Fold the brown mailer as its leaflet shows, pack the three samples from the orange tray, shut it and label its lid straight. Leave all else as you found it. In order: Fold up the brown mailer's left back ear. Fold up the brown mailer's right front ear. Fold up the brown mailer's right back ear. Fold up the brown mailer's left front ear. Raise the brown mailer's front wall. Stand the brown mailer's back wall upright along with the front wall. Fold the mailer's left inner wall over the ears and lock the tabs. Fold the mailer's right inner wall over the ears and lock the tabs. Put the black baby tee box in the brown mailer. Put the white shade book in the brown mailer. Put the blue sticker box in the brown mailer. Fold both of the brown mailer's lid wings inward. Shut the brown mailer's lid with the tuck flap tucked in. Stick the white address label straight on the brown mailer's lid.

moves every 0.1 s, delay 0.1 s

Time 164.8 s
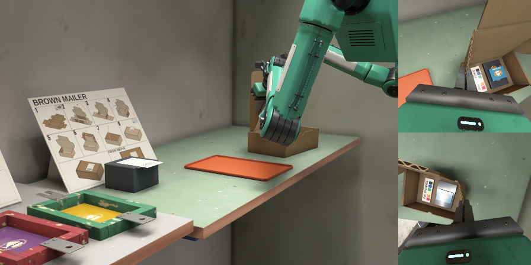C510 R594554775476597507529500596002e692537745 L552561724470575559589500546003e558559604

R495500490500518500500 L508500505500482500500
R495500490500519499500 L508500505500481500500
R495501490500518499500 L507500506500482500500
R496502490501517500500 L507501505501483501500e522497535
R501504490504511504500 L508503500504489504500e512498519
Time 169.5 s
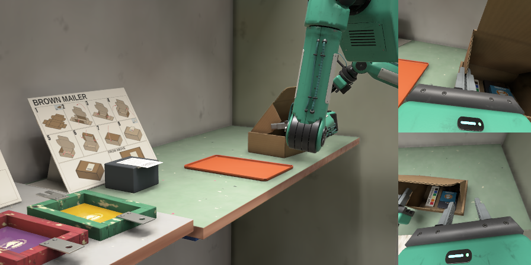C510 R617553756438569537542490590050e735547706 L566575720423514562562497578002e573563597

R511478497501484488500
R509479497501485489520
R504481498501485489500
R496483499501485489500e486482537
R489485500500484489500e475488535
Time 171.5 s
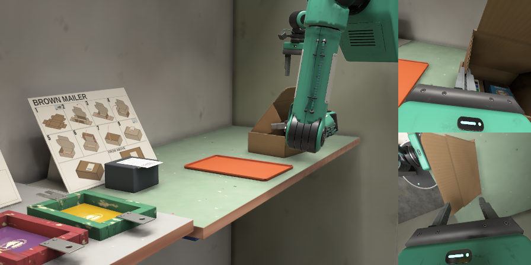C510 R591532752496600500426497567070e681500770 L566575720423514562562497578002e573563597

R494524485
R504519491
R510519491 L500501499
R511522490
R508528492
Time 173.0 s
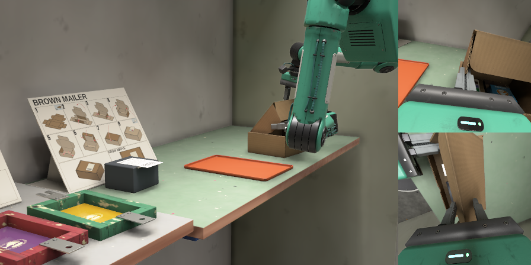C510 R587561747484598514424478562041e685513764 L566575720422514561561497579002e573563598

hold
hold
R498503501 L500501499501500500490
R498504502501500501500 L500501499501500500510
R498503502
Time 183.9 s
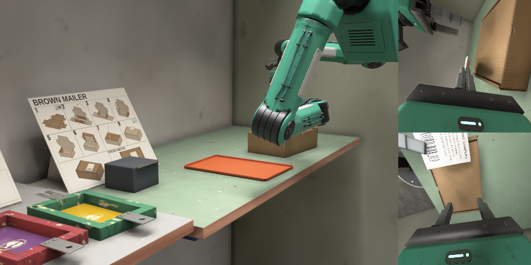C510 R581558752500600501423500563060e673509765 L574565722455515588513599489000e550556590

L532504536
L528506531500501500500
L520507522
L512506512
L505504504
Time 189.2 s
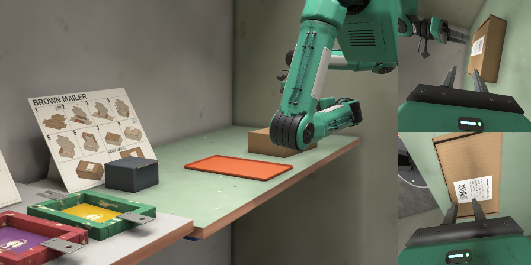C510 R591566746500600500422500563044e683513764 L595563705456516588513599489040e560558580

R500475508
R500484505
R500493501
hold
hold
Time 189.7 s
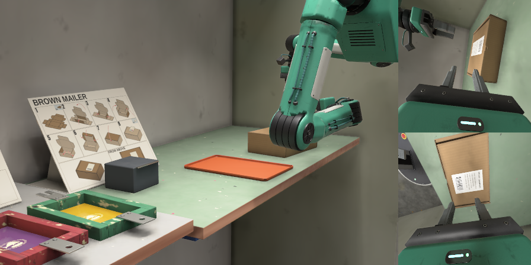C510 R591553750500600500422500563050e683507767 L595563705456516588513599489040e560558580

hold
hold
hold
hold
hold
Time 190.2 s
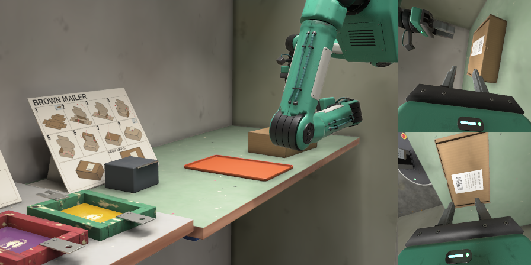C510 R591553750500600500422500563050e683507767 L595563705456516588513599489040e560558580

hold
hold
hold
hold
hold
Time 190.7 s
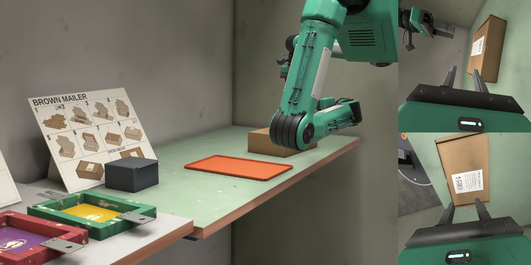C510 R591553750500600500422500563050e683507767 L595563705456516588513599489040e560558580

done
